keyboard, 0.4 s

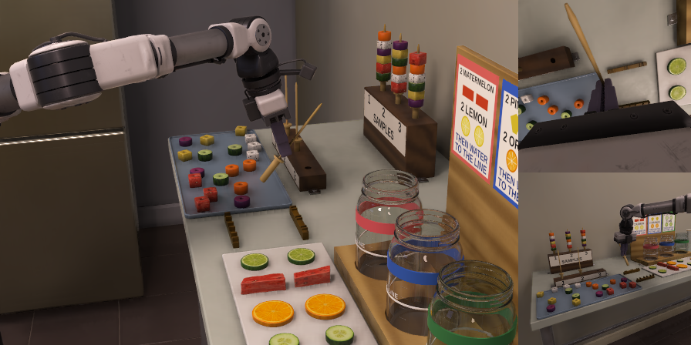R 29 509 1320, 26 96 4, 17 -1 -98, 3. Base. Camera 643, -1 39 92, 100 4 0

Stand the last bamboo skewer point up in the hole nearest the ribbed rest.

> d18 r3 w55 i3 l16 x3
